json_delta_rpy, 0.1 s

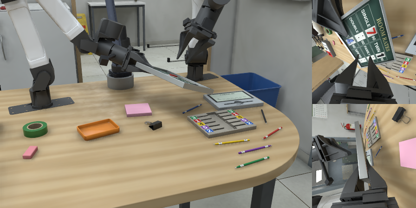R 249 -2 129, 70 65 -30, -3 -40 -92, 13. L 306 81 168, 6 -52 -85, 38 80 -47, 28. Camera 1079 -422 401, -82 43 -38, 47 88 0

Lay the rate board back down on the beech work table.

{"right": {"position": {"x": 12.7, "y": -5.7, "z": -2.8}, "rotation": {"roll": 1.1, "pitch": 1.5, "yaw": -0.6}, "grip": 0.05}, "left": {"position": {"x": -1.0, "y": -6.1, "z": -0.2}, "rotation": {"roll": -0.9, "pitch": -3.4, "yaw": -4.9}, "grip": 0.41}}
